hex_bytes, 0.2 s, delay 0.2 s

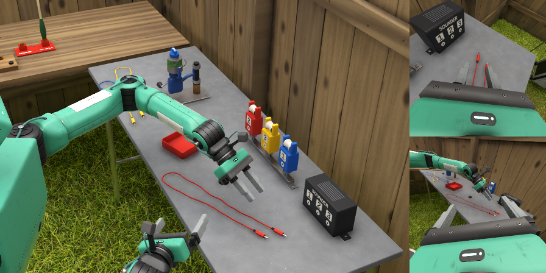R -56 943 995, 34 7 94, 88 -37 -30, 110. L 140 1052 1229, 63 61 -49, -61 0 -79, 40. Base. Camera 1153, 0 57 82, 100 0 0

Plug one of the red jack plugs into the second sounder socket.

80080080080080080000081A8098B27DC7F9813A2B800800800
